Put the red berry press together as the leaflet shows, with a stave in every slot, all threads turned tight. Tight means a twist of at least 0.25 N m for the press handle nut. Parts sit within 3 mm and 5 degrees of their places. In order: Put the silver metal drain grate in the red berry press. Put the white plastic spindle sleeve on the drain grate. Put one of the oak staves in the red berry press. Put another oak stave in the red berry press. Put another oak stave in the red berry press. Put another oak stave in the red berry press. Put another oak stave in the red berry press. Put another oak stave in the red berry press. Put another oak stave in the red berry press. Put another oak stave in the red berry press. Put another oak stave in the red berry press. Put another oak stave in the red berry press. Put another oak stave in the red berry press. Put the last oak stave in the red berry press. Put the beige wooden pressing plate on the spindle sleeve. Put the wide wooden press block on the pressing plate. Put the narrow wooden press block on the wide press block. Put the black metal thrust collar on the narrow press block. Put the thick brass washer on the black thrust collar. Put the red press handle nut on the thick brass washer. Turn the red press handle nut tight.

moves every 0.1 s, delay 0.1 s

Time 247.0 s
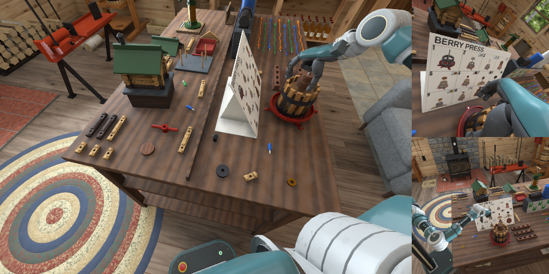C555 R576593368499600499446500584068t515505624i524588626m506589625r490540566l478539560e616553273

R466517460500491501500e505515479
R466517460500491501500e504516481
R466517460500491500500
R466517460500491500500
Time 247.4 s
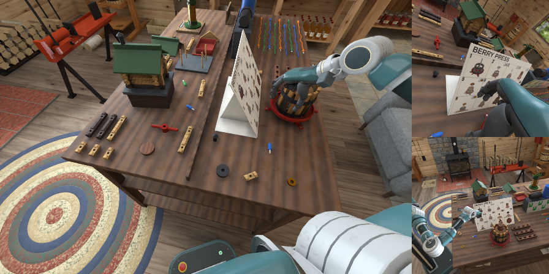C555 R562601352499600500435499576068t515505624i524588626m506589625r490540566l478539560e619559264

R466518460499491500500
R466518461500491500500
R465521463500491500500e502505491
R465525466500491500500
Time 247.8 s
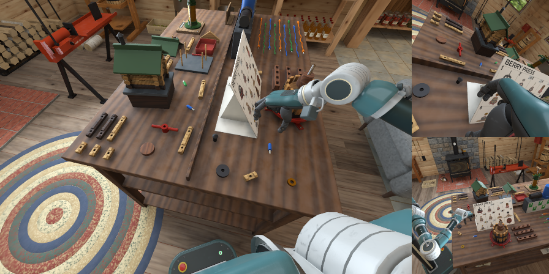C555 R548609336499600500426500567068t515505624i524588626m506589625r490540566l478539560e620562259

R465528471500491500500
R465532475500491500500
R465535479500491500500
R466539484500491500500
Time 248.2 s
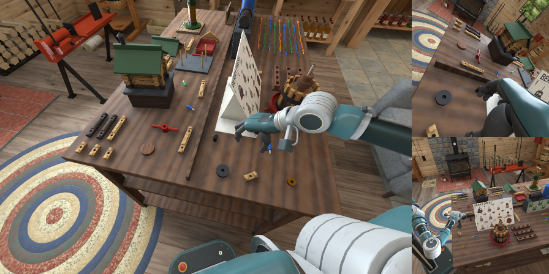C555 R534621325500600500418500557068t515505624i524588626m506589625r490540566l478539560e619560262

R467541487500491500500e484489545
R467542489500491500500
R468540489501492500500
R476534491501493500500
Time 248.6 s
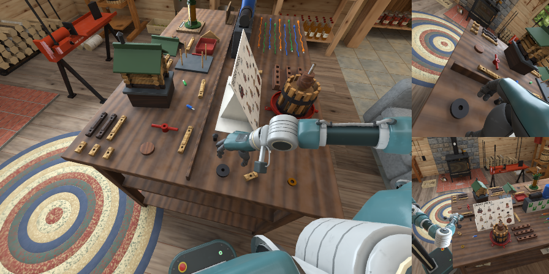C555 R520638319500600499411500545068t515505625i524588626m506589625r490540566l478539560e613554281

R486527494501495500500
R494516497
Re502515494
R499500499500500500500
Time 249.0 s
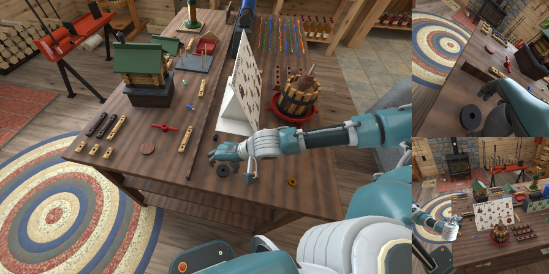C555 R515648317500600500408500540068t515505625i524588626m506589625r490540566l478539560e606556293

hold
hold
hold
hold
